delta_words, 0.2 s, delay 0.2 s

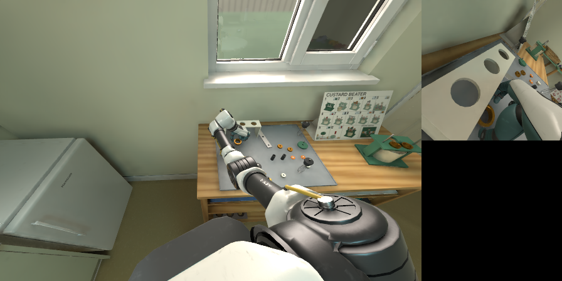R 171 648 589, 1 100 0, 98 -1 22, 58, tips 15 10 124, 24 83 125, 6 84 125, -10 40 65, -21 39 59. Base. Head -25 48. Camera 1542, 0 75 67, 100 0 0

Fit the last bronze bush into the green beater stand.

R down 14 tipaway 0 close 1t500500500i500500500m500500500r500500500l501499499 B500500500
